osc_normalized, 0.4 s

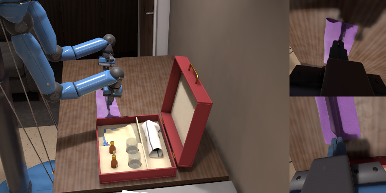R 444 -27 97, -16 35 -92, 98 -2 -18, 2. L 438 241 99, -17 -27 -95, 99 -2 -17, 2. Base. Camera 344 -1690 1172, 15 83 -53, 99 -16 1

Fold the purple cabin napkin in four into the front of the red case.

[-0.282, -0.016, 0.152, -0.008, -0.234, 0.010, 1.00, -0.282, -0.010, 0.152, -0.006, -0.219, 0.007, 0.90, 0.000, 0.000, 0.000]
